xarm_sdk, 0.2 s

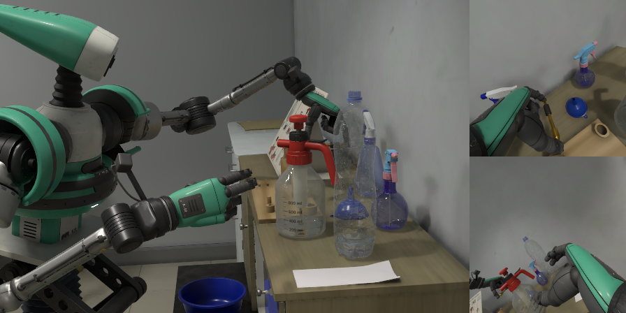R 484 -158 1057, 16 99 -5, 95 -14 27, 63, tips 15 7 125, 23 85 126, 6 84 125, -10 40 66, -22 39 59. L 586 365 1029, 0 -22 -97, -98 -18 5, 60, tips 15 3 124, 15 -99 125, 6 -45 63, -10 -43 56, -22 -42 51. Base. Camera 806 -1167 1331, -29 94 -21, 96 28 -5
right.set_servo_cartesian([483.8, -157.8, 1057.3, 100.6, -74.0, 160.5])
right.set_gripper_position(555)
right.move_thumb(14.9, 6.8, 124.8)
right.move_index(23.4, 85.4, 125.9)
right.move_middle(6.1, 83.6, 125.4)
right.move_ring(-9.8, 39.9, 66.0)
right.move_little(-21.5, 39.3, 59.3)
left.set_servo_cartesian([585.8, 364.9, 1028.6, 177.3, -12.7, -79.1])
left.set_gripper_position(530)
left.move_thumb(14.9, 2.8, 124.3)
left.move_index(14.8, -99.3, 125.0)
left.move_middle(6.4, -44.8, 62.5)
left.move_ring(-9.9, -43.4, 55.8)
left.move_little(-21.7, -41.6, 50.9)
base.move(0.0, 0.0, 0.0)

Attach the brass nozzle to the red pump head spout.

right.set_servo_cartesian([476.9, -110.5, 1058.4, 101.3, -64.8, 160.9])
right.set_gripper_position(401)
right.move_thumb(14.9, 15.8, 124.8)
right.move_index(23.4, 75.4, 125.9)
right.move_middle(6.1, 72.6, 125.4)
right.move_ring(-10.0, 40.1, 66.2)
right.move_little(-21.2, 39.0, 60.0)
left.set_servo_cartesian([564.0, 357.6, 1031.7, 176.1, -19.8, -83.3])
left.set_gripper_position(395)
left.move_thumb(15.1, -11.0, 125.2)
left.move_index(15.1, -87.0, 127.0)
left.move_middle(6.4, -44.8, 62.4)
left.move_ring(-10.1, -43.7, 55.6)
left.move_little(-21.3, -41.6, 51.0)
